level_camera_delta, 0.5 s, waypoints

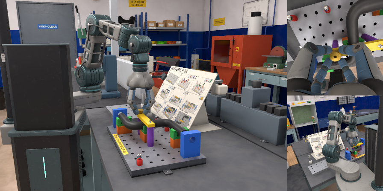R -15 268 939, 0 100 0, -63 0 -78, 30, tips 0 -24 157, 25 0 158, 0 25 157, -24 0 158. Base. Camera 401, 0 22 98, 100 1 0

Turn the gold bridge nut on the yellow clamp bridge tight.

R500500498500562500479t500511495i484500493m500484493r518500493 B500500500
